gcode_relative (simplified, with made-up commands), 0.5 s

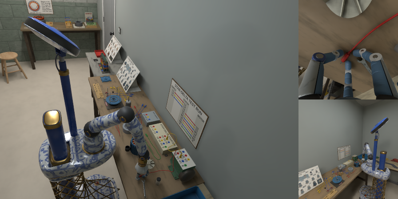R 339 -252 13, 0 0 -100, 15 -99 0, 29, tips 0 -23 146, 19 11 145, -19 11 145. Base. Camera -45 -969 1302, 37 72 -59, 92 -38 11

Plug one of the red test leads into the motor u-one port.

G91 G1 X-0.2 Y2.6 Z-0.9 A0.0 B0.0 C0.0 S0.0
M100 (thumb) 0.0 23.6 -12.4
M100 (index) -27.6 -15.7 -18.8
M100 (middle) 27.0 -15.2 -18.6
